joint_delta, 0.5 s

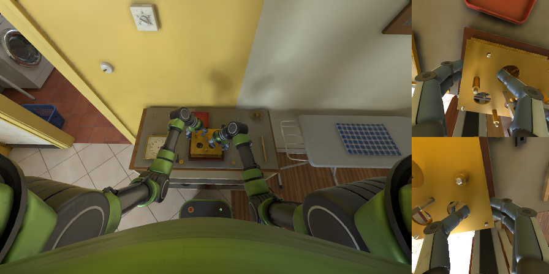R joints -11 0 95 38 -81 108, 467 -76 101, 0 0 -100, -15 -99 0, 34, tips 0 -26 145, 12 24 146, -12 26 146. L joints -12 12 80 38 -80 106, 541 57 102, 0 0 -100, 12 -99 0, 58, tips 0 38 145, 12 -36 146, -12 -39 146. Torso joints 817. Base. Head 0 63. Camera 97 0 953, 45 0 -89, 0 -100 0

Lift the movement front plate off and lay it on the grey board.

R499499545496467528485t500512497i500491498m500488497 L500495549496466528484t500489499i500509499m500512499 B500500500
